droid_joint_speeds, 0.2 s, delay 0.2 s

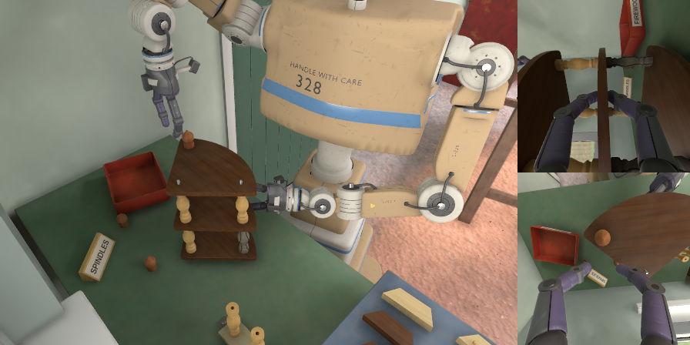R joints 145 38 -125 117 -74 36 98, 343 -298 331, 1 0 -100, 45 89 0, 37, tips 0 -27 146, 0 26 146. L joints 24 8 -85 85 15 4 25, 305 -179 137, 37 -93 1, 1 -1 -100, 6, tips 0 11 145, 0 -11 146. Torso joints 514. Base. Camera 869 202 802, -67 -35 -66, -46 89 0

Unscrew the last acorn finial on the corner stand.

[0.03, 0.02, 0.07, 0.11, 0.00, 0.03, 0.28, 0.71, 0.000, 0.000, 0.000, 0.000, 0.000, 0.000, 0.00, 0.00, 0.00, 0.00, 0.00, 0.00, 0.00, 1.00, 0.000, 0.000, 0.000, 0.000, 0.000, 0.000, 0.000, 0.000, 0.000, 0.00]
